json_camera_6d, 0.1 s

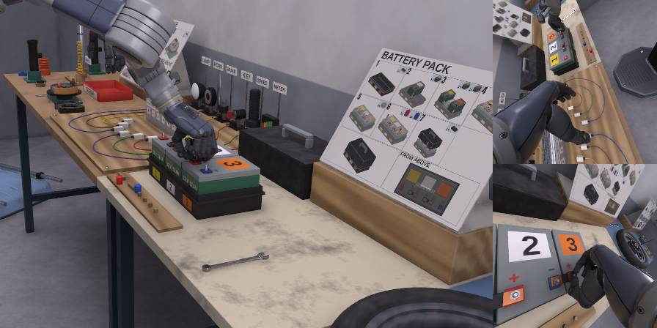R -114 -3 1319, -5 94 33, 97 13 -21, 0, tips 16 35 106, 19 56 108, 7 43 68, -10 41 61, -22 40 55. L -410 -288 1641, -24 84 48, -68 -50 54, 85, tips 15 3 124, 21 -97 125, 4 -97 125, -12 -98 122, -27 -94 107. Base. Camera 534, 6 -94 -32
{"right": {"position": [-0.114, -0.003, 1.319], "rotation": [0.243, -0.309, 0.920, 0.969, 0.129, -0.212], "gripper": 0.000, "thumb": [0.016, 0.035, 0.106], "index": [0.019, 0.056, 0.108], "middle": [0.007, 0.043, 0.068], "ring": [-0.010, 0.041, 0.061], "little": [-0.022, 0.040, 0.055]}, "left": {"position": [-0.410, -0.288, 1.641], "rotation": [-0.695, 0.198, -0.691, -0.678, -0.500, 0.539], "gripper": 0.085, "thumb": [0.015, 0.003, 0.124], "index": [0.021, -0.097, 0.125], "middle": [0.004, -0.097, 0.125], "ring": [-0.012, -0.098, 0.122], "little": [-0.027, -0.094, 0.107]}, "base": [0.000, 0.000, 0.000]}

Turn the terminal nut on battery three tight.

{"right": {"position": [-0.115, 0.000, 1.320], "rotation": [0.405, -0.275, 0.872, 0.912, 0.182, -0.367], "gripper": 0.000, "thumb": [0.019, 0.045, 0.102], "index": [0.021, 0.045, 0.102], "middle": [0.007, 0.044, 0.067], "ring": [-0.010, 0.041, 0.061], "little": [-0.021, 0.040, 0.055]}, "left": {"position": [-0.409, -0.288, 1.641], "rotation": [-0.695, 0.197, -0.691, -0.678, -0.499, 0.539], "gripper": 0.085, "thumb": [0.015, 0.003, 0.124], "index": [0.021, -0.097, 0.125], "middle": [0.004, -0.097, 0.125], "ring": [-0.012, -0.098, 0.122], "little": [-0.028, -0.097, 0.106]}, "base": [0.000, 0.000, 0.000]}
